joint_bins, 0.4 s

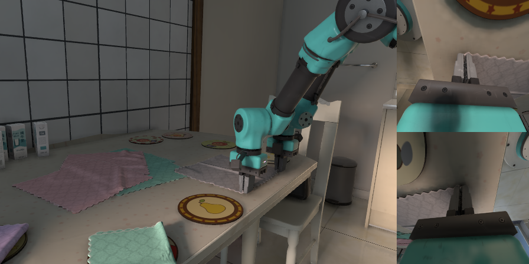R joints 2 49 110 -47 28 -33, 616 -262 14, 0 0 -100, -96 27 0, 3. L joints -22 65 87 -30 40 122, 677 -23 14, 0 0 -100, 97 -26 0, 3. Camera 496 779 340, 38 -90 -20, -92 -39 3

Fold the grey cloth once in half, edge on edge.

124 121 115 155 142 102 0 126 123 117 137 139 120 0
